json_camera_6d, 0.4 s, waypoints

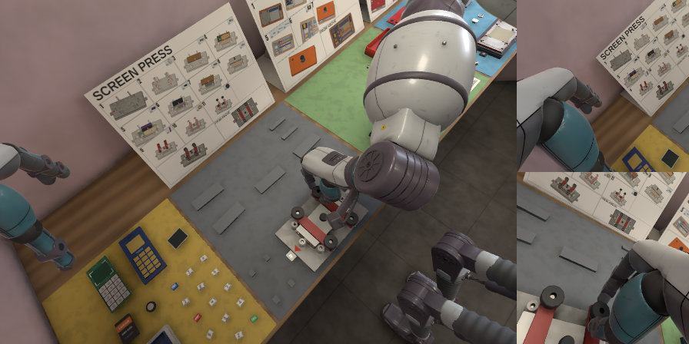R 141 41 621, 12 48 87, -52 -72 47, 11, tips 23 35 153, 25 78 155, 9 56 79. L -280 55 371, 10 47 88, 43 77 -47, 119, tips 21 14 152, 30 -130 154, 6 -130 154. Camera 648, -10 -47 -88
{"right": {"position": [0.141, 0.041, 0.621], "rotation": [-0.847, 0.505, -0.164, -0.517, -0.716, 0.469], "gripper": 0.011, "thumb": [0.023, 0.035, 0.153], "index": [0.025, 0.078, 0.155], "middle": [0.009, 0.056, 0.079]}, "left": {"position": [-0.280, 0.055, 0.371], "rotation": [0.896, -0.426, 0.126, 0.432, 0.772, -0.467], "gripper": 0.119, "thumb": [0.021, 0.014, 0.152], "index": [0.030, -0.130, 0.154], "middle": [0.006, -0.130, 0.154]}}

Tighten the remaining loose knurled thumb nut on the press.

{"right": {"position": [0.142, 0.040, 0.622], "rotation": [-0.847, 0.507, -0.159, -0.517, -0.716, 0.470], "gripper": 0.013, "thumb": [0.023, 0.034, 0.153], "index": [0.025, 0.078, 0.155], "middle": [0.009, 0.055, 0.078]}, "left": {"position": [-0.280, 0.055, 0.371], "rotation": [0.896, -0.426, 0.126, 0.432, 0.772, -0.466], "gripper": 0.119, "thumb": [0.021, 0.013, 0.152], "index": [0.030, -0.130, 0.154], "middle": [0.006, -0.130, 0.154]}}
